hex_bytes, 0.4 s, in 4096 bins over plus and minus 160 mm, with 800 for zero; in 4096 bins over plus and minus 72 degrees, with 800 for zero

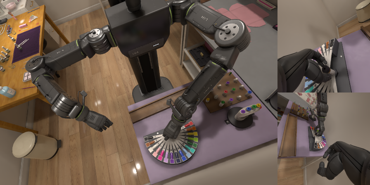R -277 599 190, 0 100 0, 92 0 -39, 6, tips 15 26 91, 15 53 92, 5 37 62, -8 34 56, -18 33 50. L 7 740 167, 1 100 0, 65 -1 76, 29, tips 12 -19 105, 20 -59 105, 5 -60 105, -8 -34 52, -18 -33 48. Base. Camera 809, -18 86 48, 98 20 0

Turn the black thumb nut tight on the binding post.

8038077FE800800800ED78008008008008008008008008008008008008008008007F87F77FB805807331A5180080080080080080080080080080180181F80780180D800800800
